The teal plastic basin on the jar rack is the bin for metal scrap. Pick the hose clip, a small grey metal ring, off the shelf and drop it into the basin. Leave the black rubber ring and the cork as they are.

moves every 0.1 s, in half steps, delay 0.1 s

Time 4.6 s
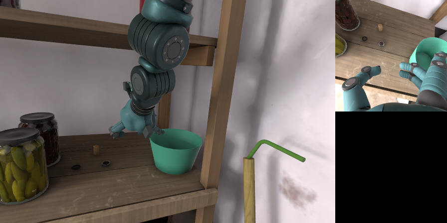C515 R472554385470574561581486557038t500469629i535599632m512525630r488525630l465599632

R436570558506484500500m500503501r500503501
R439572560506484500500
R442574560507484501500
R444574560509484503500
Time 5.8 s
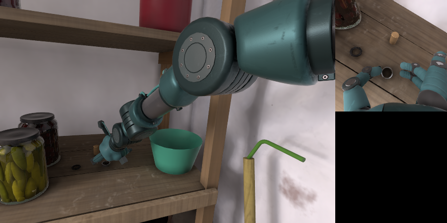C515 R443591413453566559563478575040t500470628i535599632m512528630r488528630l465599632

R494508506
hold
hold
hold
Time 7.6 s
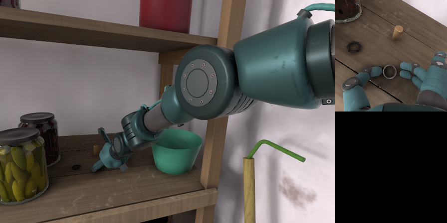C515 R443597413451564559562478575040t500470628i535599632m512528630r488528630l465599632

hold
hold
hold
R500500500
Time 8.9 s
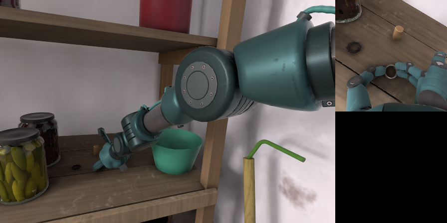C515 R443597413451564559562478575023t500477629i535599632m512516631r488521631l465599632

R501502499t500503497i500498502m500498498r500494497l500498502
R501494499i500494504r500495498l500494504
R501484499t500505498i500494505m500496499r500494498l500494505
R500474500i500494505l500494505
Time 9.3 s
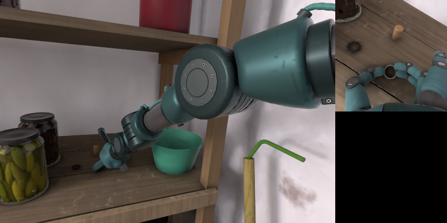C515 R443597412451564559562478575022t500477628i535595635m512514629r488519631l465595635

R500474500t500503500i500493504m500499501r500495499l500493504
R500476500t500502499i500497502m500501501r500496499l500497502
R500480500i500499501l500499501
Ri500498501l500498501
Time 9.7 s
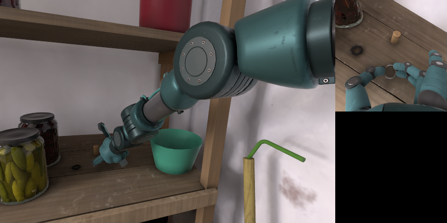C515 R443592412451564559562478575021t500477628i535590639m512513629r488519631l465590639

Rt500502499i500499500l500499500
Ri500502498l500502498
Ri500500499l500500499
R501498501
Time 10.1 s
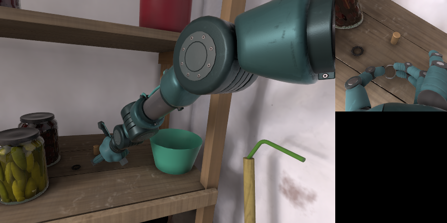C515 R443591412451564559562478575021t500477628i535589639m512513629r488519631l465589639

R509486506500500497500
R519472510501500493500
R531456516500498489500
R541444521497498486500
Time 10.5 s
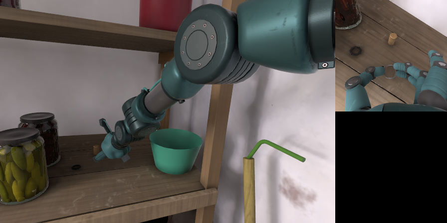C515 R445588413452565559561476575021t500477628i535588639m512513629r488519631l465588639

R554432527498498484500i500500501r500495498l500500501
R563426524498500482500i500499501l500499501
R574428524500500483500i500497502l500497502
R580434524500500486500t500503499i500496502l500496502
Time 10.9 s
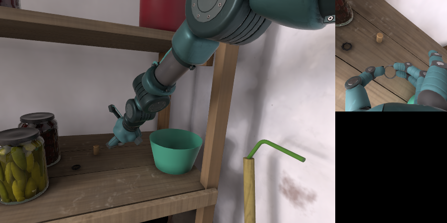C515 R457574419460571558557470576021t500477628i535588640m512513629r488519631l465588640

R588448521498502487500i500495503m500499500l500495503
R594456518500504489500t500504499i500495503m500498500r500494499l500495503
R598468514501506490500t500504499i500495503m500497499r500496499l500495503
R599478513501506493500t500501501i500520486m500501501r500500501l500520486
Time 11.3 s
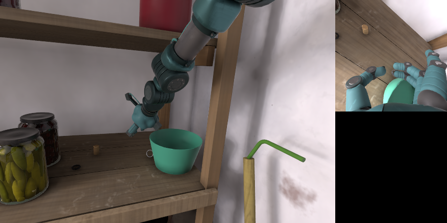C515 R473564422466574559556466576016t500479627i535583643m512512629r488514630l465583643

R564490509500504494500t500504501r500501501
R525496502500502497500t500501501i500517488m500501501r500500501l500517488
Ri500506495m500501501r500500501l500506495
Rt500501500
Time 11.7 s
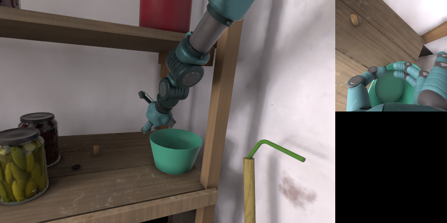C515 R487561424471574560557463574013t500482628i535602630m512513630r488513630l465602630

R500500500t500503499m500499499r500499499
Rt500501500i500502498m500502500r500502500l500502498
R501500493497504500500t500497500m500506500r500505500
R500498480494510500500t500493500m500509500r500509500
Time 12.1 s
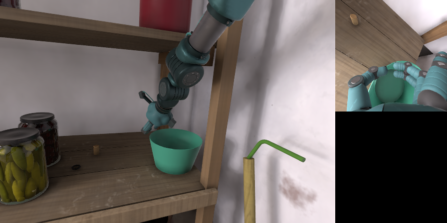C515 R487561424471574560557463574013t500483628i535601631m512513630r488514630l465601631

R501494465490516502500t500490501m500511500r500511500
R503492453487524502500t500489501m500511500r500511500
R503494450486528503500
R499496455485528504500m500504500r500504500
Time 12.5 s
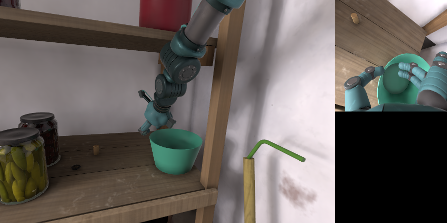C515 R487560416478578558567469568033t500474628i535601631m512526630r488526631l465601631

R501502465486528506500t500497500
R500510475487530507500t500498500
R500520486490528507500
R500526494493526507500
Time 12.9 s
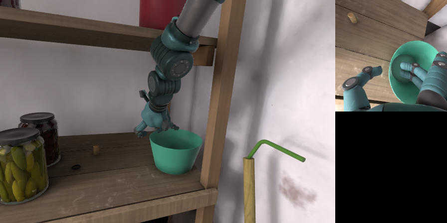C515 R488561409485583554581478555039t500470628i535601631m512528630r488528631l465601631

R501532499496518504500
R506536503
R509540506
R510542507
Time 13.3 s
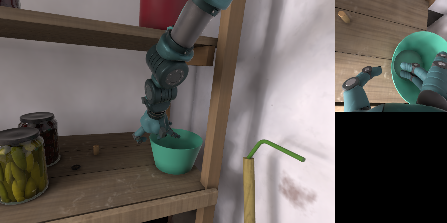C515 R488568409488584553586482547040t500470628i535601630m512528630r488528631l465601630

R509538503
R507530504
R503522503
R503514503
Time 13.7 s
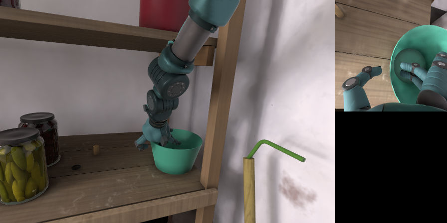C515 R490575410488584553586482547040t500470628i535601630m512528630r488528631l465601630

R501508499
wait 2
R500500500t500501500i500501499r500499500l500501499
Rt500505500m500496500r500496500
Rt500506500m500495500r500495500
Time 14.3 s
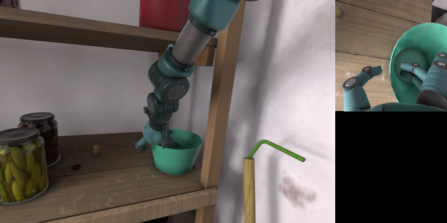C515 R490577410488584553586482547040t500470628i535601631m512528630r488528631l465601631

Rt500505500i500502498r500495500l500502498
Rm500495500r500495500
Rt500502500m500495500r500495500
Rt500502500m500495500r500495500
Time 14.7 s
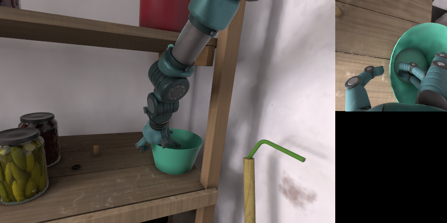C515 R490577410488584553586482547031t500474628i535600631m512523630r488523631l465600631

Rt500503500m500495500r500495500
Rt500504500m500495500r500495500
Rt500504499m500495500r500495500
Rt500505499m500495500r500495500
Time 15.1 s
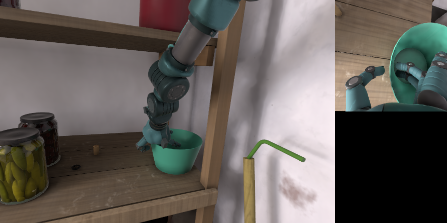C515 R490577410488584553586482547022t500477629i535600631m512517630r488517631l465600631

Rt500505499m500495500r500495500
Rt500505500m500495500r500495500
Rt500505500m500495500r500498500
Rt500505500m500495500r500501500
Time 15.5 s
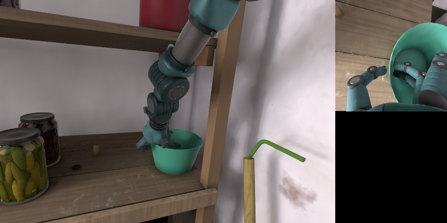C515 R490577410488584553586482547012t500481629i535600631m512511630r488511631l465600631

Rt500505499m500495500
Rt500505499m500496500
Rt500505499m500501500
Rt500505500m500501500
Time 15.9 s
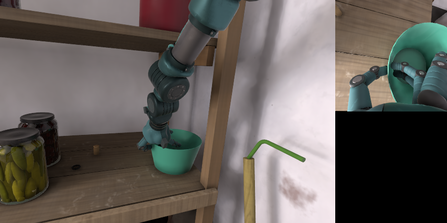C515 R490577410488584553586482547005t500486629i535600631m512506631r488512631l465600631

Rt500500499m500499500r500499500
Rt500501499i500501499m500497499r500498499l500501499
Ri500498502l500498502
Ri500497502r500498499l500497502
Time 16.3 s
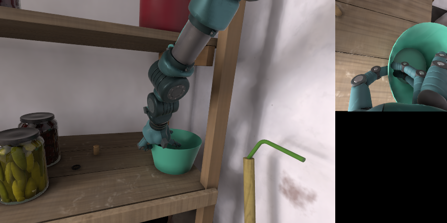C515 R490577410488584553586482547003t500488629i535600631m512507631r488512631l465600631

Ri500497502l500497502
hold
Ri500496503m500497499l500496503
Rt500502499i500495504l500495504
hold
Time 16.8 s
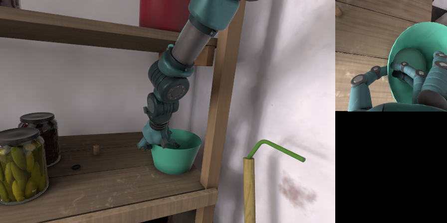C515 R490577410488584553586482547002t500488628i535596635m512506631r488510630l465596635

hold
R496502499499500501500
R489502497r500499500
R480500495
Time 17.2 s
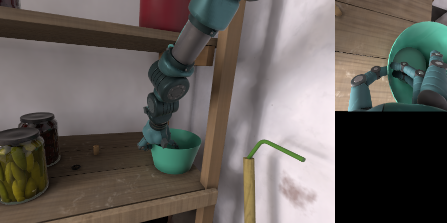C515 R490577410488584553586482547002t500488628i535591638m512506631r488510630l465591638

R473500491t500502499
R464500488i500499500l500499500
R457500487m500497499r500498499
R450500482i500498501l500498501
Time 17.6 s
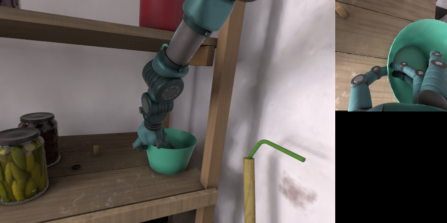C515 R486577409488584553586483547001t500488628i535591638m512505631r488510630l465591638

R445500480i500496502l500496502
R439500477
R436500477i500497502l500497502
R435500478
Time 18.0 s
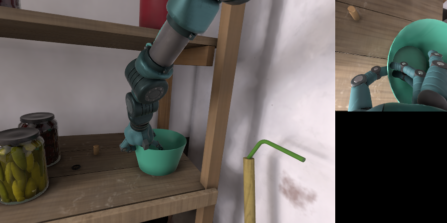C515 R474577405488584553586483547001t500488628i535587640m512505631r488510630l465587640

R433500477
R433500477
R436500477
R440500478
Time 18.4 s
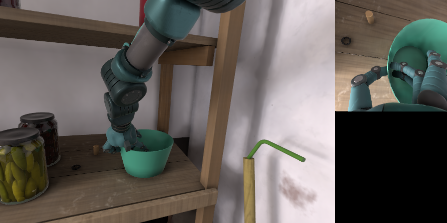C515 R460577400488584553586483547001t500488628i535586641m512505631r488510630l465586641

R445500480
R450500482
R454500484
R463500489
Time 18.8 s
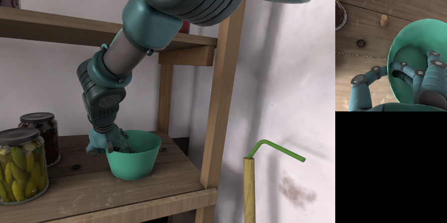C515 R449577396488584553586483547001t500488628i535586641m512505631r488510630l465586641

R470500491
R482500493
R487498496
R496500499t500501500m500499500r500499500
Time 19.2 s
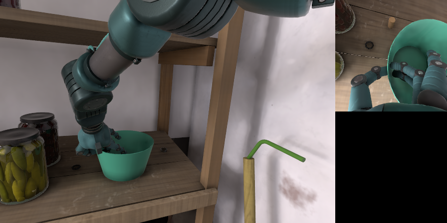C515 R442577394488584553586483547001t500488628i535586641m512505631r488510630l465586641

Rt500499500m500501500r500501500
hold
Rt500498500m500502500r500502500
Rm500502500
Rt500496500m500504500r500504500
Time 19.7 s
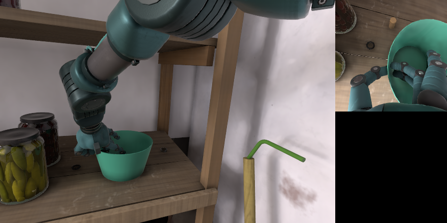C515 R442577393488584553586483547004t500487629i535586641m512506631r488511630l465586641

Rt500493500i500507496m500510500r500507500l500507496
Rt500490500i500512492m500513500r500510500l500512492
Rt500488499i500511492m500514499r500512500l500511492
Rt500487499i500508494m500513499r500512500l500508494
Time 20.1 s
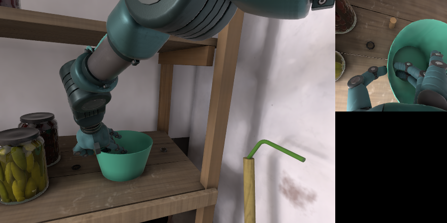C515 R442577393488584553586483547015t500482629i535592638m512514631r488517630l465592638

Rt500490500i500506495m500510500l500506495
Rt500494500i500504496m500506500r500504500l500504496
Ri500502498r500501500l500502498
Ri500503497l500503497
